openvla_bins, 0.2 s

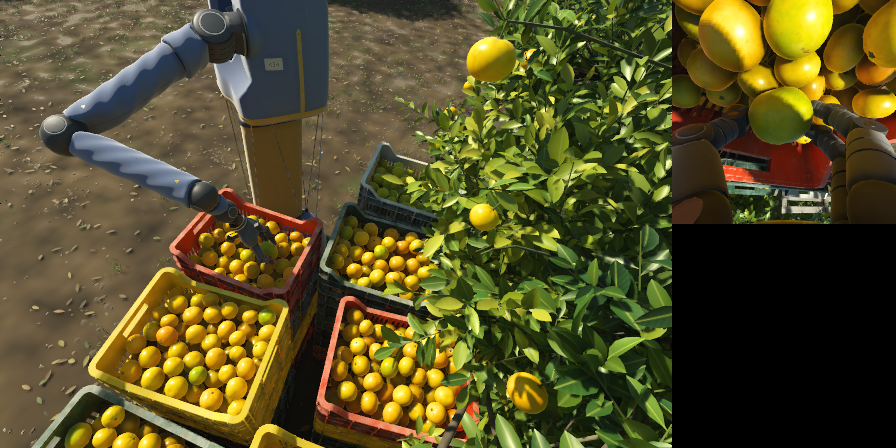R -253 98 1244, 39 53 75, -17 -76 62, 62, tips 0 -49 176, 15 39 178, -15 30 178. Camera 1953, 8 -64 -76

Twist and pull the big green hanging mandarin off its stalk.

128 128 128 128 128 128 88 128 105 132 128 149 135 128 145 134
